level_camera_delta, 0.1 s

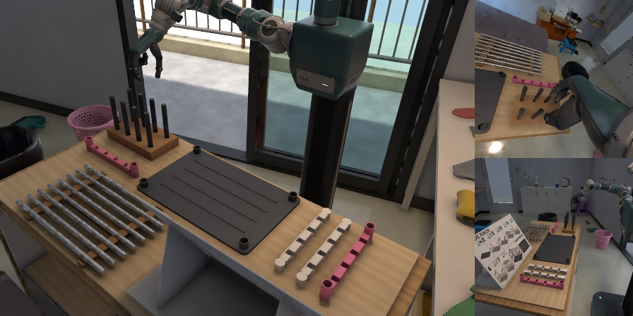R -263 513 1155, 9 98 -16, -88 1 -47, 37, tips 15 21 124, 24 73 125, 6 73 125, -10 41 66, -21 39 60. Base. Camera 1536, 1 58 82, 100 -2 0

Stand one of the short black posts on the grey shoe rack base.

R495511494499505496501t500500500i500500500m500500500r500500500l500500500 B500500500
